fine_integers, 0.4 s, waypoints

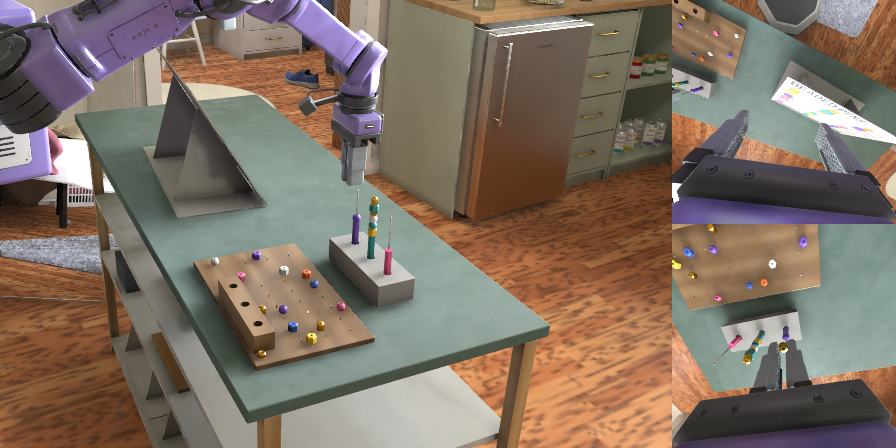R 633 -295 181, -2 0 -100, 24 97 -1, 12. L 563 43 403, 1 0 -100, 0 100 0, 94. Base. Camera -214 -1242 721, 58 68 -45, 77 -64 4
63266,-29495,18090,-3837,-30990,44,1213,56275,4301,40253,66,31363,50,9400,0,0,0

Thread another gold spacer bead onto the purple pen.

65063,-29890,18357,-3631,-31168,-47,804,56194,4301,40196,73,31396,74,9400,8,24,1
